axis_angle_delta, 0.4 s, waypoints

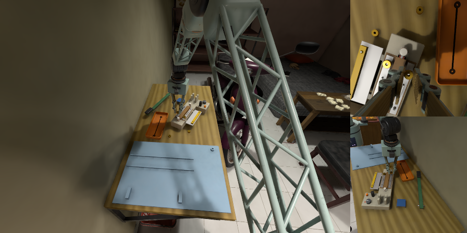R 837 263 112, 0 0 -100, 22 98 0, 20. Camera 63 217 760, 73 6 -68, 9 -100 0

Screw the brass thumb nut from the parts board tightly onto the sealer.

position: 0.0 0.0 -0.6; rotation: -0.28 0.42 -0.86 0.1; gripper: 0.0
